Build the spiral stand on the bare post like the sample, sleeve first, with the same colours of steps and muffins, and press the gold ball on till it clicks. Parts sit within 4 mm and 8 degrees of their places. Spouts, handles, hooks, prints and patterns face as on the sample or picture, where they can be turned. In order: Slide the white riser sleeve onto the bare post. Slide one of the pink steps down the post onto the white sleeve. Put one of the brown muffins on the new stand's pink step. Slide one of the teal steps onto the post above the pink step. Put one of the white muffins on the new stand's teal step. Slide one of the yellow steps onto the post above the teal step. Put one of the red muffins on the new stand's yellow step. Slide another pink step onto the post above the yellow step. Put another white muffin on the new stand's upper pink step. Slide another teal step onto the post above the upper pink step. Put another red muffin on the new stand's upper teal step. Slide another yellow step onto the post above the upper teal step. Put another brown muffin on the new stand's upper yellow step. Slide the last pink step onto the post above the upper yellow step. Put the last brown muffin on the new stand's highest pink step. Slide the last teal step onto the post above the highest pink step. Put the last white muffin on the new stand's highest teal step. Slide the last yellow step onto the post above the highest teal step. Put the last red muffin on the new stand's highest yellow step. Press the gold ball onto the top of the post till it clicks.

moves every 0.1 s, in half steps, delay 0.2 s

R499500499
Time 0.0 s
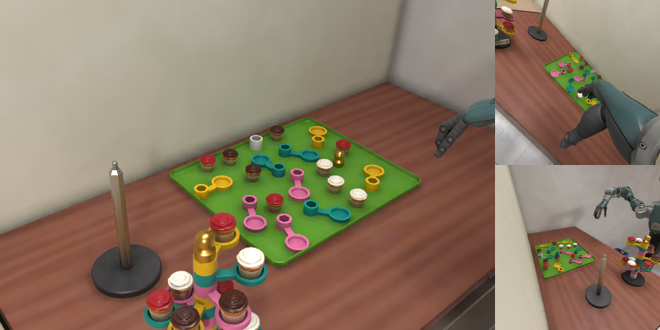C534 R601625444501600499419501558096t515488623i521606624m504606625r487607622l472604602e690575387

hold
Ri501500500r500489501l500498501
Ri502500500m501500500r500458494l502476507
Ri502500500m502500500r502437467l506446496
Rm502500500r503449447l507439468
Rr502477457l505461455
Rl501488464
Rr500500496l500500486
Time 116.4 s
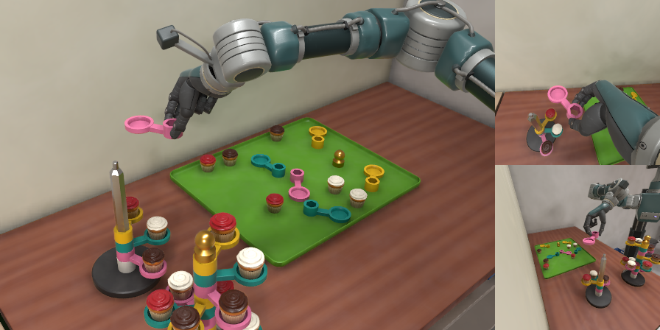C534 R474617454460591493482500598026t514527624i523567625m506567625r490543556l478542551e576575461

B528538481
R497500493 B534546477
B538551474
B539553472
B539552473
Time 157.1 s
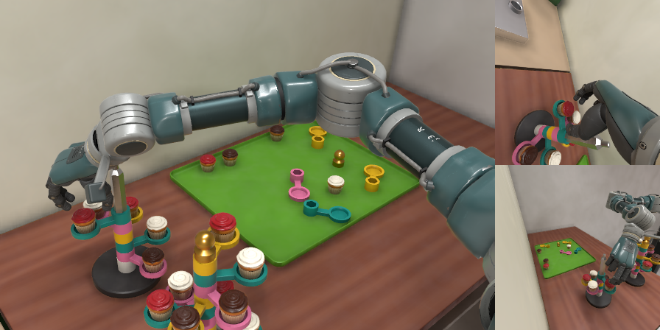C534 R441641431504595532401500511051t515514624i524580626m506580625r490540566l479539559e546586431

R586478495486462499500
R587492501485462498500e589508524
R587510509484462496500
R584518512484462496500
R581530519484462493500
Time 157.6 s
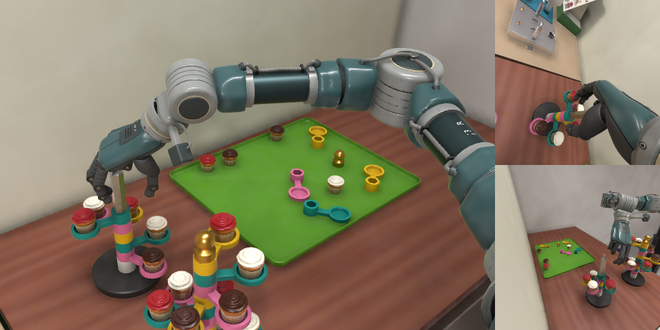C534 R459635430497598521401501483051t515514624i524580626m506580625r490540566l479539559e565587437

R578534521484462493500
R574540523484462493500
R571544525486462492500
R566544528488462491500
R563546528488462488500
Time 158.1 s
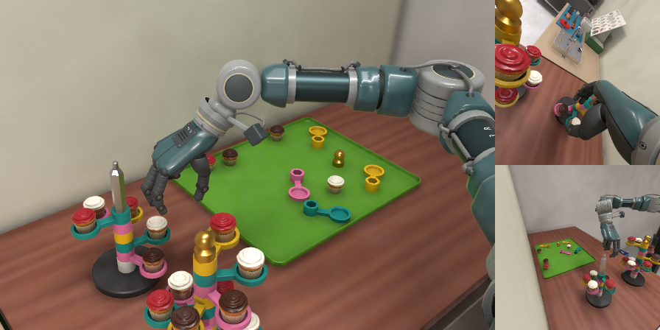C534 R481644435498600505414500449051t515514624i524580626m506580625r490540566l479539559e583593439

R561546529488462488500
R560546527488462488500
R559546528490462487500
R559548528492462486500
R560546527492462486500e468510498
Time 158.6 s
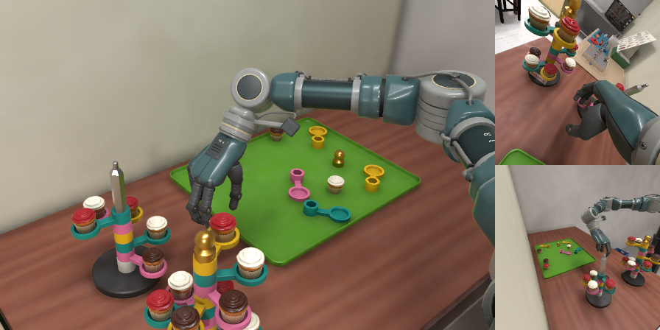C534 R495654442506600495433500426051t515514624i524580626m506580625r490540566l479539559e583596439

R563546528492462486500
R563542528495462487500
R565542526496462486500
R569540526497462483500
R574538526497462483500
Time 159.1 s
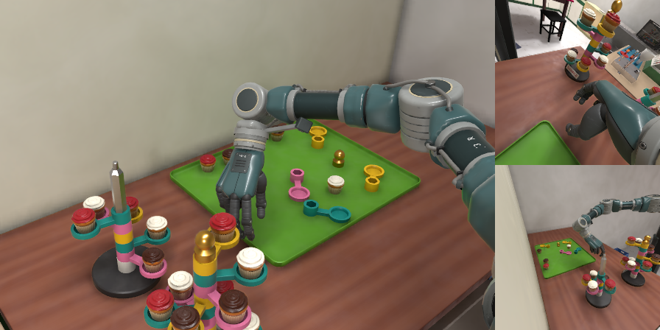C534 R511666449520598492461500408051t515514624i524580626m506580625r490540566l479539559e576600439

R578536525498462485500
R580534524500462484500
R583530525500462484500
R582526528501462483500e493504500
R582522532502462485500
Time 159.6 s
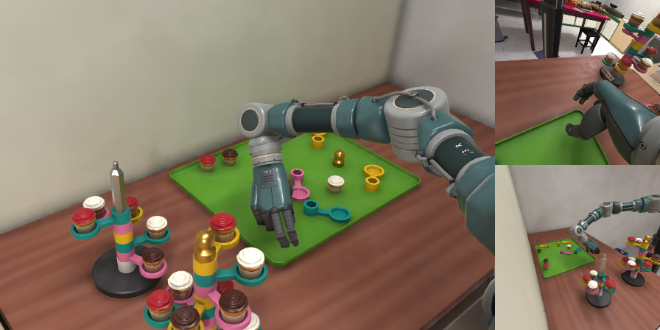C534 R530676457534594498494500400051t515514624i524580626m506580625r490540566l479539559e572604438

R582516535502462485500
R582512540504462484500
R576506545505462485500
R570498554505464485500
R561492559508466486500
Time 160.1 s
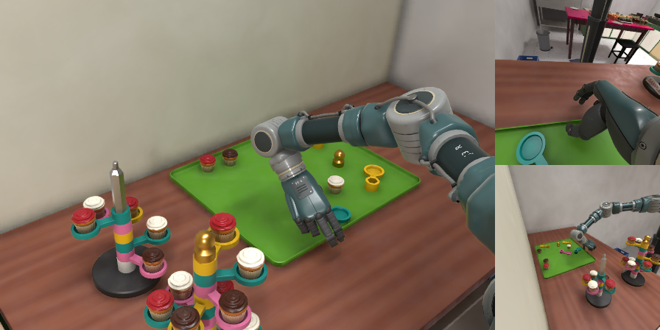C534 R551682467545588512527500404051t515514624i524580626m506580625r490540566l479539559e575604438

R547486558507470489500
R534484552507474491500
R521484539505482492500
R512488523504488495500
R505494509
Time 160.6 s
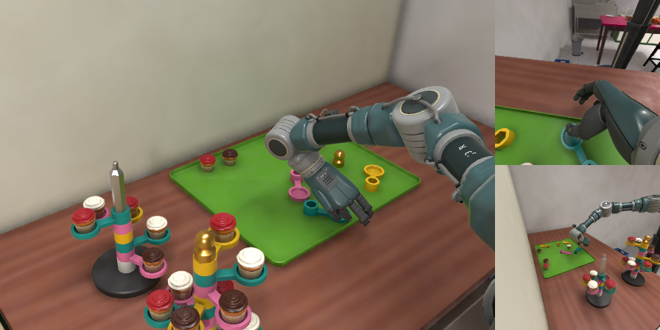C534 R565680483548583530553500415051t515514624i524580626m506580625r490540566l479539559e577604438

R503498501
hold
hold
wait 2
B499498501
B494492504
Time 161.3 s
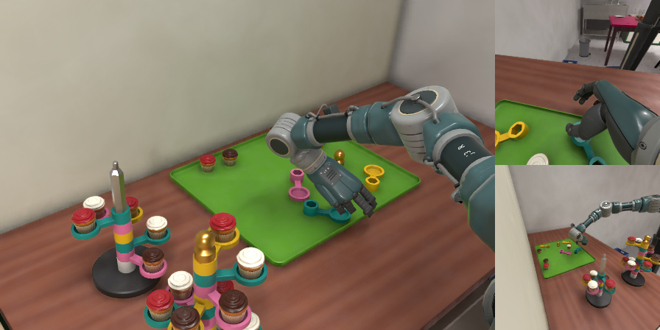C534 R567679486548581534558500418051t515514624i524580626m506580625r490540566l479539559e576604438

B488483509
B481474514
B476466518
B472460521
B469456524
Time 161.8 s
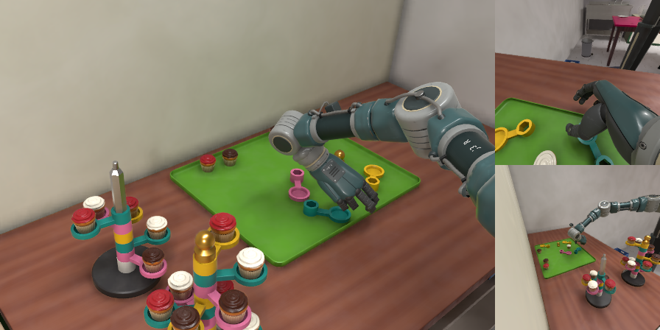C534 R569679491547581535560500420051t515514624i524580626m506580625r490540566l479539559e579604442

B467454525
B467454526
R500496496 B469456524
B472459522
B475465519
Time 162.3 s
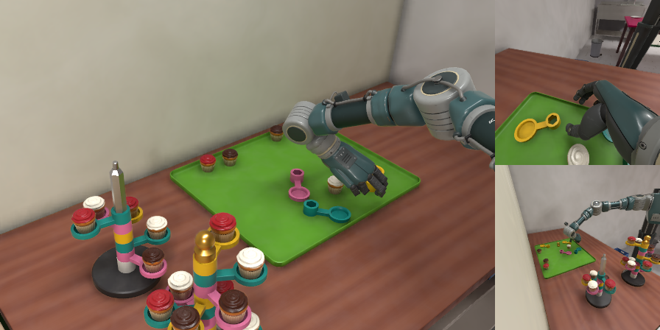C534 R576679506544581539566500425051t515514624i524580626m506580625r490540566l479539559e590604457

B480471516
B485480512
B492488507
hold
hold
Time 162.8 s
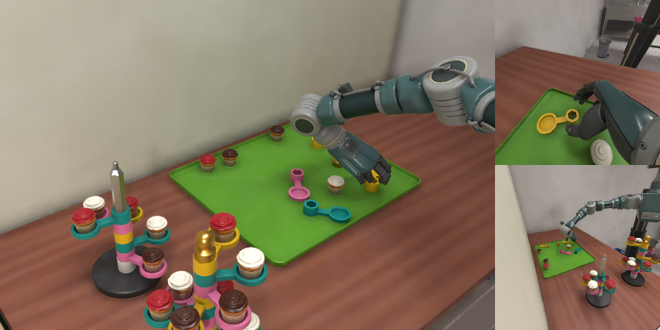C534 R580679516542581541571500429051t515514624i524580626m506580625r490540566l479539559e597604470

hold
hold
hold
R511504502t500502500i499497500m500498500
R516512502500502500500t500505500i499495500m500495500
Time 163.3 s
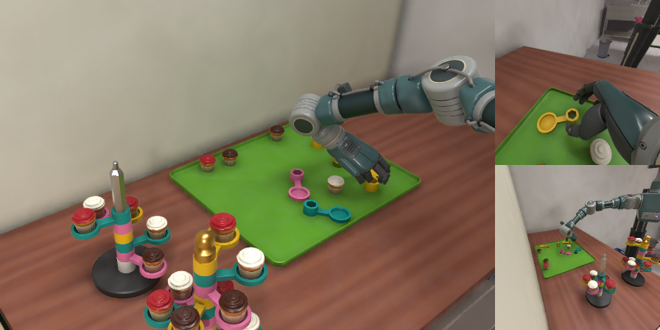C534 R580678516542581542571500429051t515514624i524580626m506580625r490540566l479539559e598604470

R513526501i500495500m500495500
R506538500t500505500i500496500m500496500
R501538497t500504500r500500499
R501526497t500501500r501500500
R501512497t500502500i500498500m500498500r501500500
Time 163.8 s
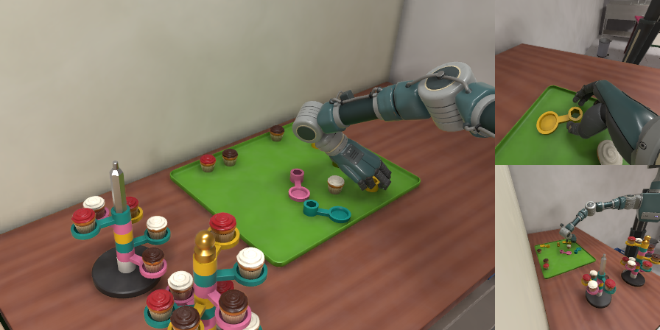C534 R582685517542581541570499429040t515519624i524574626m506575625r490540566l479539559e596606470

R503504497t500499500i500500499m500499500r500500501
Ri500501500r499500500
Rt500499500i500501500
Rm500501500
hold
hold
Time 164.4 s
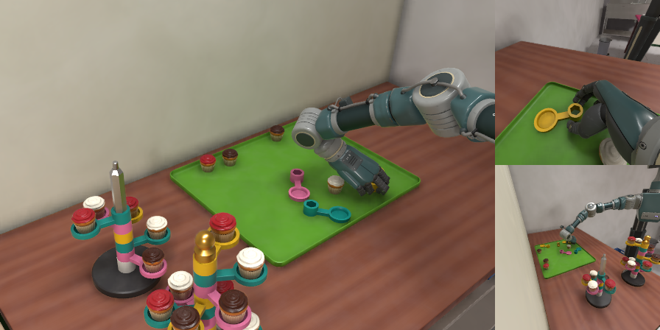C534 R582688517542581541570500429039t515520624i524574625m506573625r490540566l479539559e594609469

hold
R500498496
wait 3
Rt500506500i500495500m500495500
R503500497501500497500t500511500i500489500m500489500
Rt500505500i500498500m500498500
Rt501511498i499495499m500495499r500500498l500500498
Rt502518494i499493497m499493497r500500497
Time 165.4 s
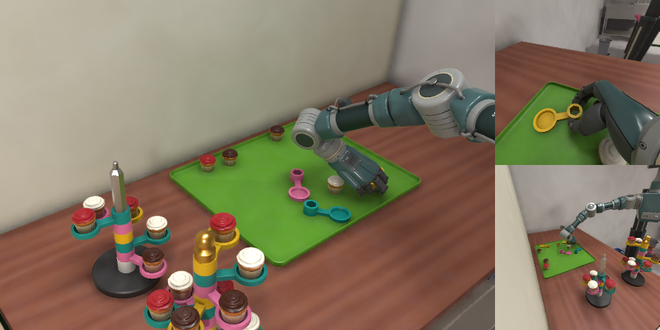C534 R582688517543580541570499429028t515525625i524568626m507568625r490540566l479539559e594609469

Rt501513496i499493498m499494498l501500497
Rt501513496i499492498m499493497r500500497
R501496497t501514496m500492497r500500497l501501497
R500488496t501513497m500494498
R502478493t500511498i500494499m500495499r500500497l500500498
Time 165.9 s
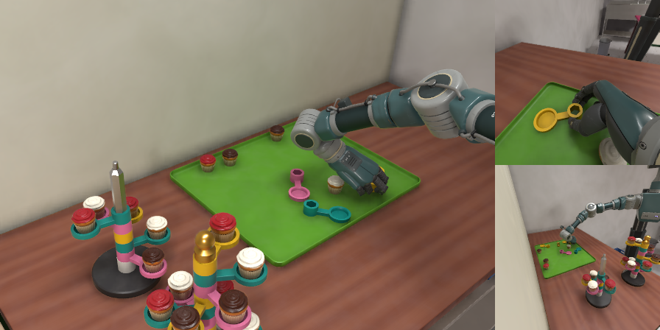C534 R582688517543580541570499429026t515527624i523568625m506568624r490540562l479539556e594610468

R500472472501508502500l500500498
R495474448501516502500r500501497l500500498
R486476424500526500500l500501498
R477478410500532500500t502513497m500494498r500501498
R467480403500538500500t502515496i499493498m499493498r500501499l500501499e496494501
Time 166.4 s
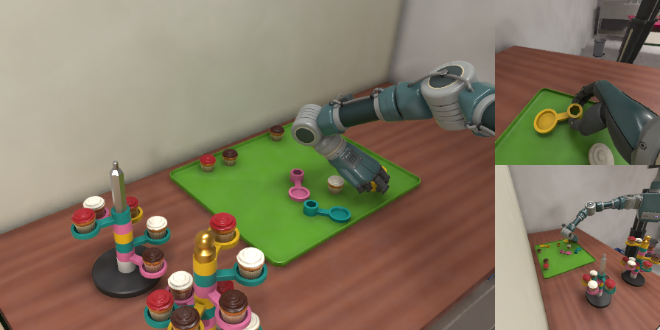C534 R580682508546581537563500422026t515527624i524568625m506568625r490541558l479540552e599606470

R465482402500540500500t502517495i499492498m499492497r500501499l500501499e496494500
R459484404500542500500i499491498r500501499e489496498
R458484407498542501500t502519495i499489498m500490497r500501499
R456484412498542501500t502519494r499501499
R455484416500542500500
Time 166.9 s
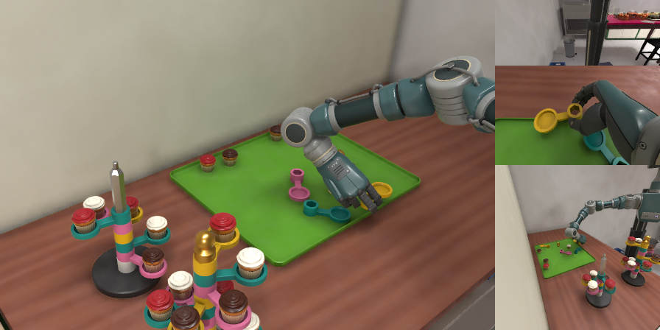C534 R572678486555580522537500407026t515527624i524568625m506568625r490542556l478542551e599604471

R452484420500542500500
R451482422500542500500
R449480427498542501500
R448478430498540501500
R444474438500540500500
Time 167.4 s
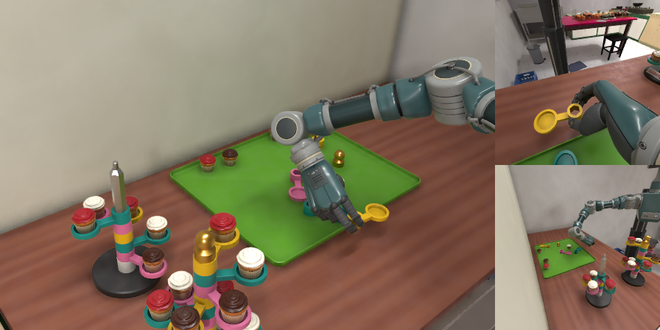C534 R560674465560580501502500400026t515527624i524567626m507568625r489542556l478542551e598604471

R442470443500540500500e497492499
R440466448501542502500e498488501
R438464455501542502500e494490500
R435458465500540500500
R431454471498540501500
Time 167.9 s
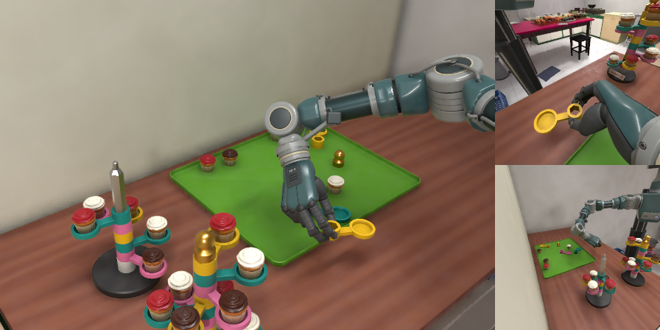C534 R545667450556580481467501406026t515527624i524567626m507568625r489542556l478542551e598603471

R427450477501540502500t502513497i499493498m499493498r500501500
R425444484501540502500
R424440491500540500500
R421438496500542500500
R420436498501542502500e477482496
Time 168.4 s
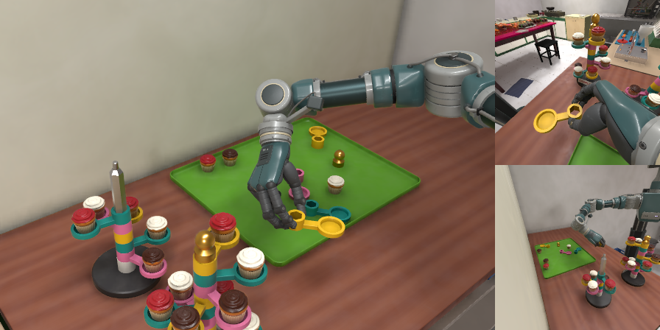C534 R526655443546580463436501423026t515526624i524567626m506567625r490543556l478542551e596600470

R423434500501540502500m500494498e479474495
R423434500501540502500
R423434501500540500500
R425434499500540500500t501515496i499492498m500493498
R426436498500540500500t501514496i499493498m500494498
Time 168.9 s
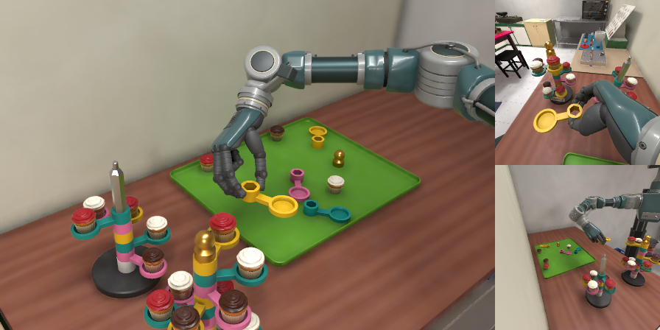C534 R502637443528581448412501453026t515526624i524567626m506567625r490543556l478542551e590594468

R430436495501540502500t501515496i499492498m500493498
R430436495501540502500
R431436494501540502500t502517495m500492497
R433436492500540500500t502515496m500493497e473462485
R433434492500542500500t502517495m499492497
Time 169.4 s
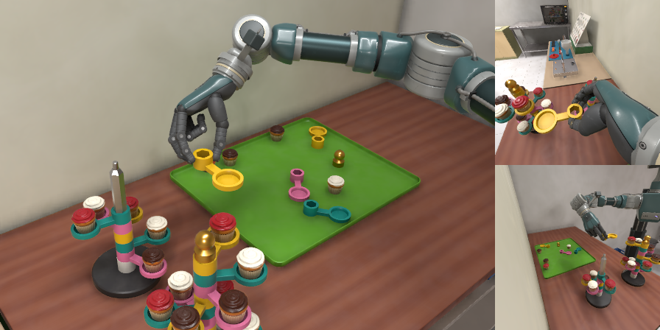C534 R483621443508581442401501487026t515527624i524567625m507567625r490543556l478542551e584589466

R435430493500542500500t502519495i498490497m499491497
R436428495501540502500t502520494
R436428495501540502500t502517495i499491497m500492497
R438426496502540499500t502519494
R441424497502538499500t502520494i499490497m500491497
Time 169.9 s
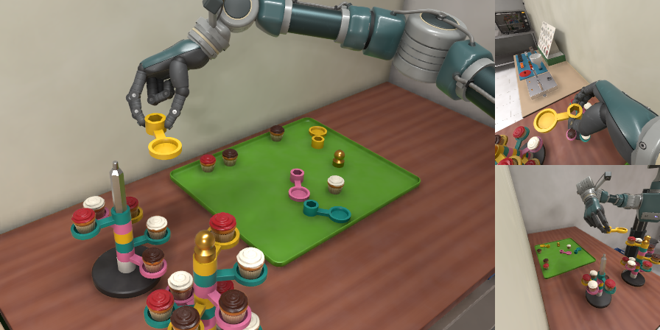C534 R464604442487581442402500522026t515527624i523567625m506567625r490543556l478542551e576578461

R450430498501532502500
R461442498501526502500e467462463
R475458501500520500500t501516496i499491498m499492498
R485470499500512500500t501513497i499493499m499494498
R495488498500506500500
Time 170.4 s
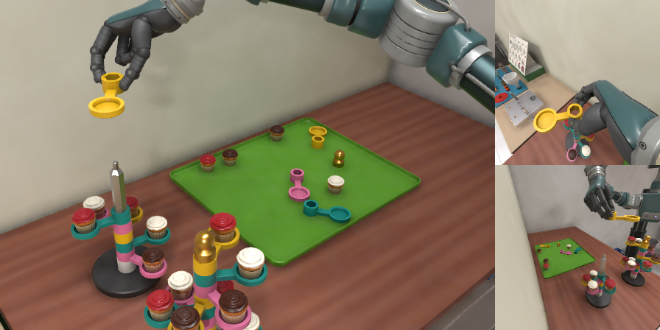C534 R452590442474581448411500546026t515527624i523567625m507567625r490543556l478542551e569569453

Ri499493498
hold
hold
hold
hold
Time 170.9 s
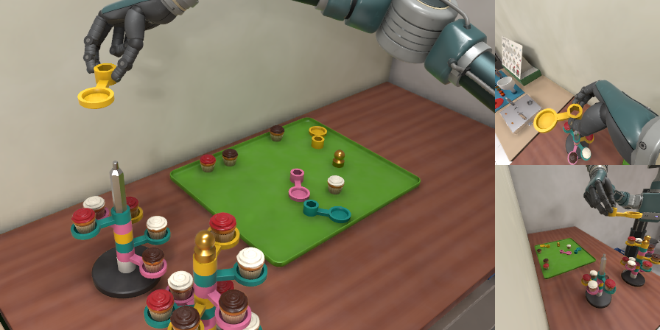C534 R450587443472581449413500549026t515526624i523567625m506567625r490543556l478542551e567566451

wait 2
R503502497
R503514497e497516499
R503528497e497532499
R503542497e497544499
R503550497e498550501
R503550497e498550501
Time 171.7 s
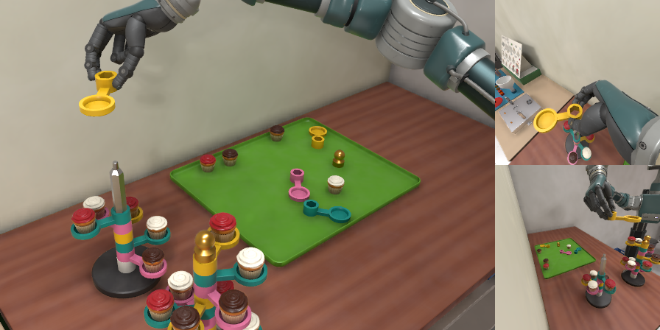C534 R450593443471581449413500549026t515526624i523567625m506567625r490543556l478542551e567571451

R503542497e497546499
R503536497e497544497
R505536496e497546497
R503544497e497550499
R503540497t500514496e495546498
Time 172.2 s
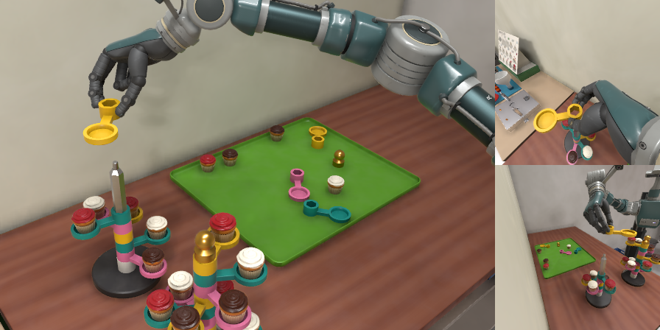C534 R450603443471581449413500549026t515526624i523567625m506567625r490543556l478542551e568580451

R503542497e495546498
R503542497e497548497
R503540497e495548498
R501528497e493540494
Re493526494
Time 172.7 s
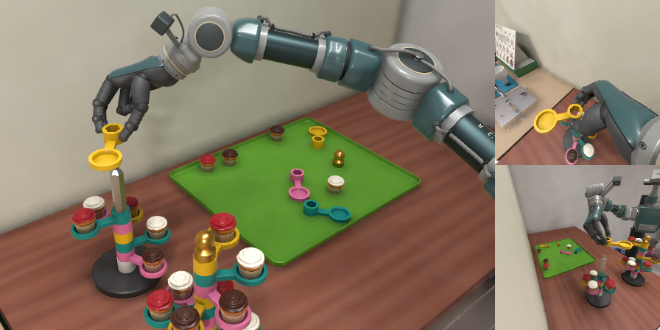C534 R450616443472581449413500549026t514526624i523567625m506568625r490543556l478542551e568594451

hold
hold
hold
hold
R503514497
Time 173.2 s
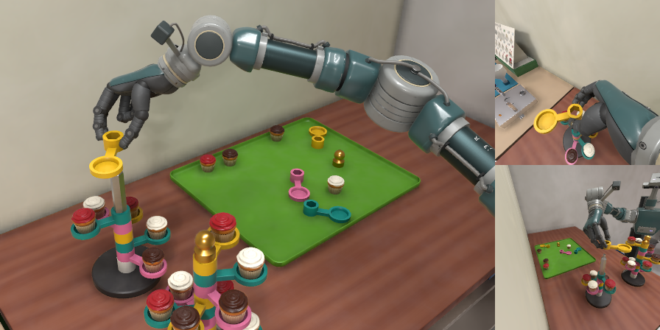C534 R450617442472581449413500549026t514526624i523567625m506568625r490543556l478542551e567597451

R503526497
R501538497498500501500
R501540497
R501542497498502501500
R503542497
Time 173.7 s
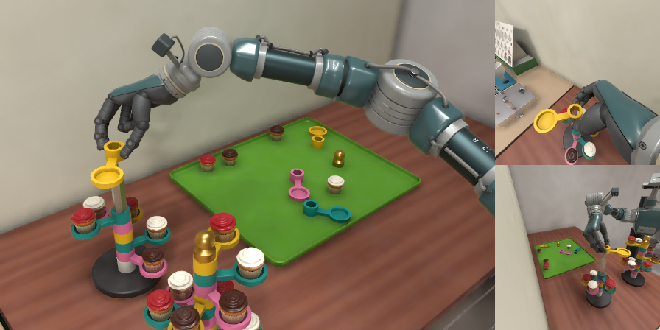C534 R450623442471581448413501549026t514526624i523567625m506568625r490543556l478542551e568599452

R503540497e500514506
R503542497e498514505
R503550497t502515496m500492497e496520506
R503558497t502513497m500493498e498526507
R503562497e498528507
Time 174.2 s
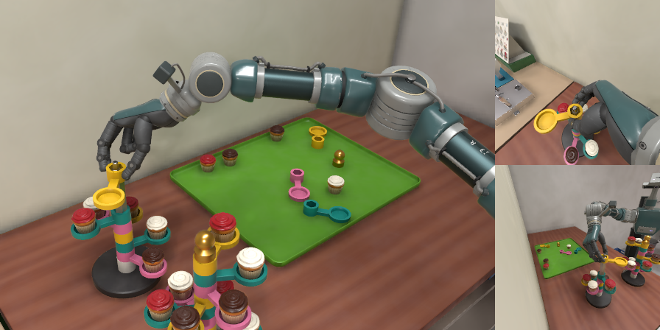C534 R450634442471580448413501550026t514527624i523568625m506568625r490543556l478542551e569602454

R503562497e498526505
R503550497
R503534497
R503516497
R503506497
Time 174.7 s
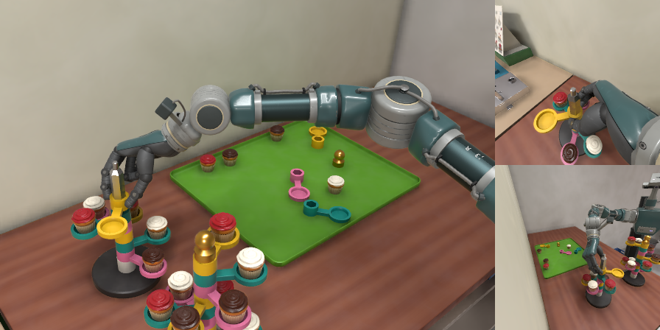C534 R450649442471580448413501550026t515527624i523568625m506568625r490543556l478542551e569608456

hold
hold
R503502497t501507499i500496500m500496499
Rt499500500i500499500m500499500
Rt500499500i500501500m500501500
Rt500498500i500502500m500502500
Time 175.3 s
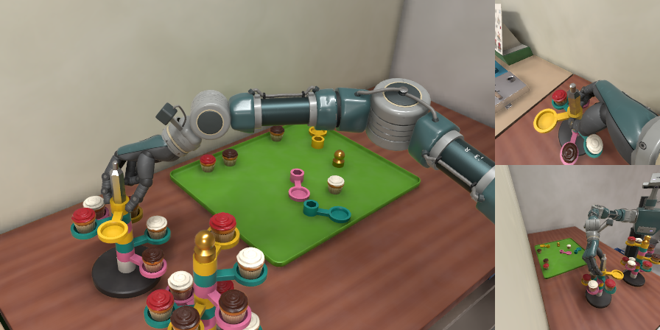C534 R450650442471580448413501550027t515526624i524568626m506568625r490543556l478542551e569609456

Rt500498500i500502500m500502500
Rt500497500i500503500m500503500
Rt500492500i500508500m500508500r500498503l500499503
Rt500492500r500497504
R501488497r500498506l501498506
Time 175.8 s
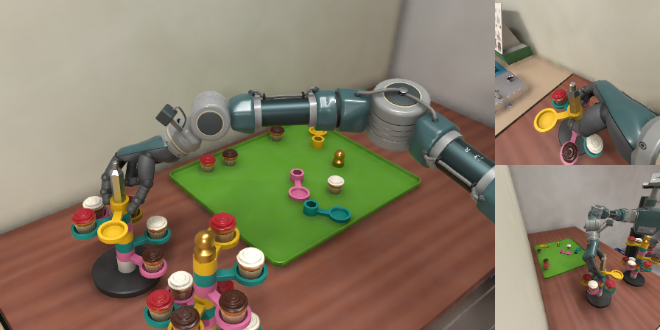C534 R450651442471580448413501550034t515523624i524572626m507572626r490543556l478542551e569609456

R502478499
R507474506500502500500l500500503
R512478515502506499500r500500502l500500502
R521486533502510499500r500500502
R529492547504512499500
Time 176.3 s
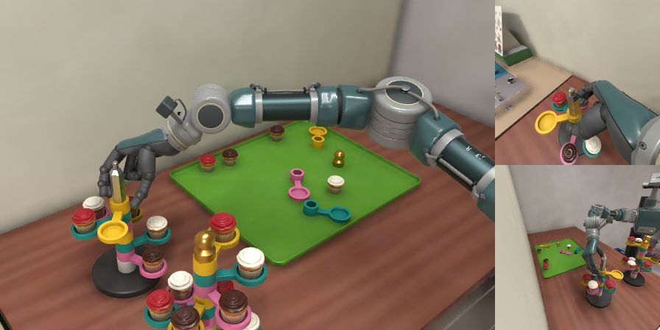C534 R451647444470580449414501551047t515516624i524578626m507578626r490540563l478540558e570608457

R542504570504514499500r500500502l501500501
R548510580503516497500e542502525
R552516591503518497500e542506525
R551520594504518499500e541510523
R553526595503518497500e540514521
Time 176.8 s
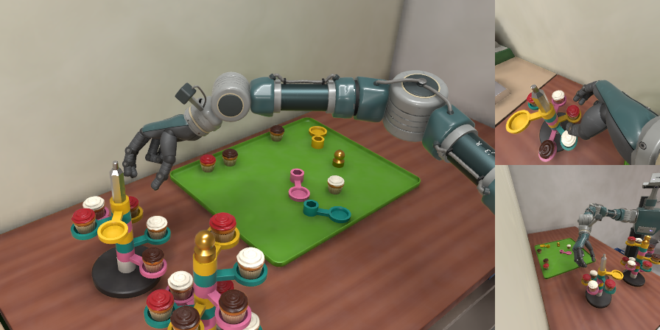C534 R460648463465582455422501562048t515515624i524578626m507578626r490540566l479539559e580607462

R553526595505520496500
R551526594505522496500
R551528594505524496500
R552528596504528494500
R552528596506530493500e517504506
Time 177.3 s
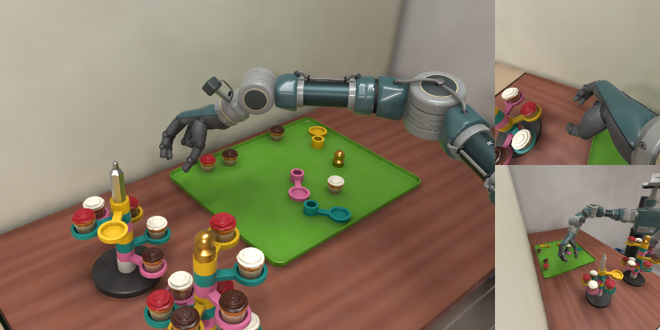C534 R473655488460585464434501575048t515515624i524578626m507578626r490540566l479539559e590611467

R550530592506532493500
R548530593506534493500
R549532595503536492500
R546532594503536492500
R546534592503536492500
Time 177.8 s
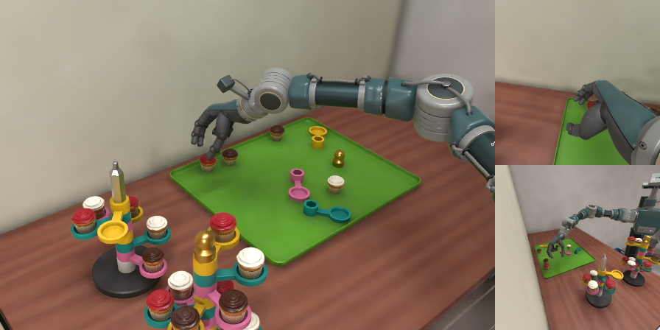C534 R484663511458588478455501589048t515515624i524578626m507578626r490540566l479539559e593612469

R544536588503534492500
R543538578503530492500
R536536561502524493500
R526532539502516495500
R517526521
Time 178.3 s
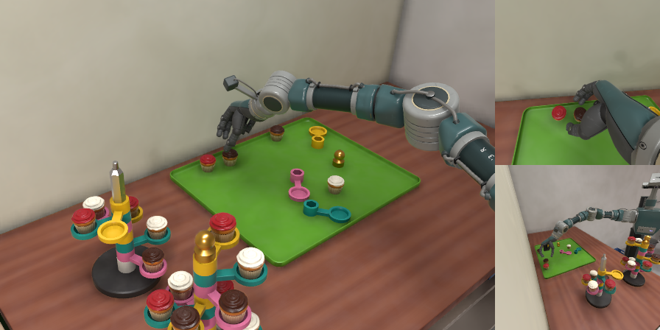C534 R494672534459591492483501598048t515515624i524578626m507578626r490540566l479539559e589616468

R509516507502504499500
R506506500
hold
hold
hold
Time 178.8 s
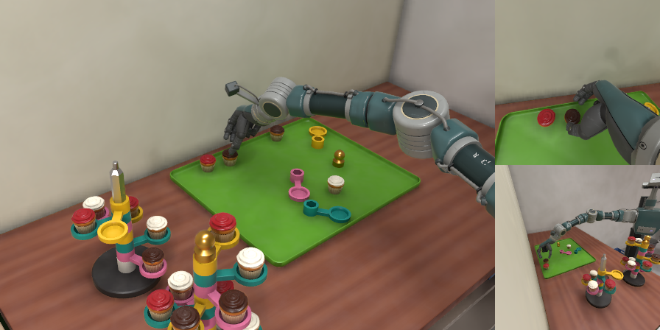C534 R497678540461592495489500599048t515515624i524578626m507578626r490540566l479539559e585619467

hold
hold
R504496494
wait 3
R502514495501500502500
R502530495
R502540495
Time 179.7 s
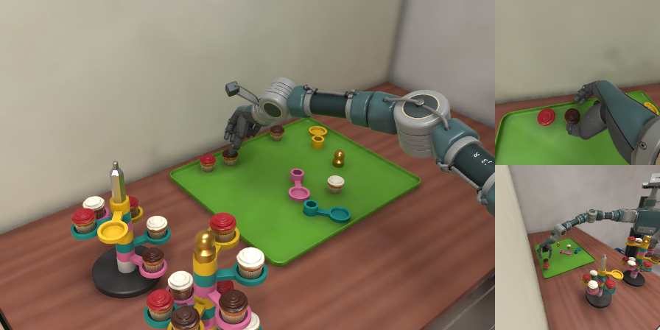C534 R497678539460592495489500599048t515515624i524578626m507578626r490540566l479539559e585620467

R502534495
R502522495
R502508495
hold
hold
